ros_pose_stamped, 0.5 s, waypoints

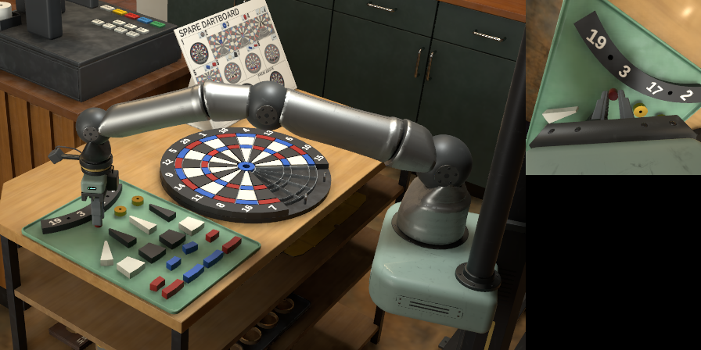R 748 149 30, 0 0 -100, 26 -96 0, 16. Base. Camera 75 1518 1029, 19 -84 -50, -96 -26 7
pose: {position: {x: 0.7475, y: 0.1494, z: 0.0301}, orientation: {x: -0.991, y: -0.133, z: 0.000, w: 0.000}}
gripper: {position: 0.0165}
base: {forward: 0.0000, left: 0.0000, turn_left: 0.000}

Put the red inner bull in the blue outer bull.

pose: {position: {x: 0.7231, y: 0.1145, z: 0.0749}, orientation: {x: -0.991, y: -0.133, z: 0.000, w: 0.000}}
gripper: {position: 0.0004}
base: {forward: -0.0001, left: -0.0001, turn_left: 0.000}
